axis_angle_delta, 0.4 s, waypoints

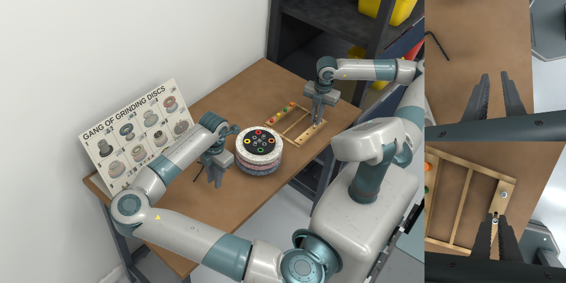R 420 -507 60, 1 0 -100, -99 -11 -1, 12. L 493 39 147, 0 0 -100, -100 7 0, 22. Base. Camera -75 694 1275, 45 -51 -73, -77 -64 -2

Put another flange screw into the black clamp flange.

right position: 2.5 6.3 7.7; rotation: 0.00 0.01 1.00 32.5; gripper: 0.0
left position: 0.0 0.0 0.0; rotation: -0.99 -0.08 0.08 0.1
base: 0.0 0.0 0.0
